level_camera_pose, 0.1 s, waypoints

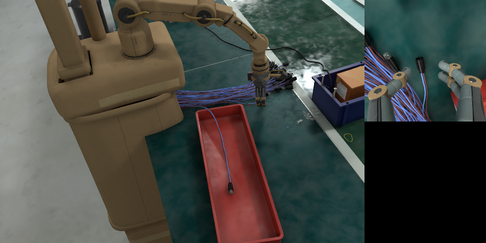R 169 935 1048, 5 100 -7, -22 -6 -97, 40, tips 0 -28 122, 10 27 123, -10 26 123. Camera 970, -9 69 72, 99 13 0
R542734512505600493478494403040t500500500i500500500m500500500

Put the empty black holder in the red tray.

R542734512505600494481495402039
